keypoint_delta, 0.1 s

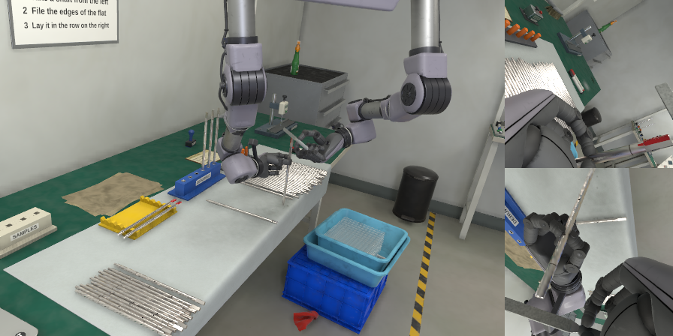R 177 381 1185, -92 -31 -25, -25 93 -26, 0, tips 16 34 109, 21 52 110, 5 45 62, -12 43 55, -28 40 51. L 182 468 1259, 98 -4 18, 16 -24 -96, 0, tips 15 -37 108, 21 -53 109, 5 -45 63, -12 -43 55, -28 -40 51. Base. Camera 646, 4 38 93, 99 -11 0

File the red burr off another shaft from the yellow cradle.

R499500500t505518490i499486489m500500500r500500500l500500500 L499503499501500501501500500t503485493i499513491m500501501r500500500l500500500 B500500500
